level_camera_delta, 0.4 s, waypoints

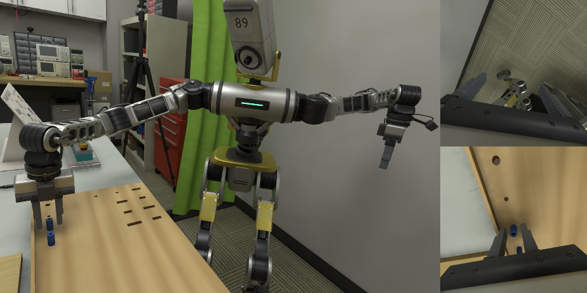R -372 401 540, 0 100 0, 83 0 56, 30. L 563 234 779, 0 100 0, -60 0 -80, 110. Base. Camera 441, 3 30 95, 99 -11 0

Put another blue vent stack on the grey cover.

R500501500501500499470 L500500500
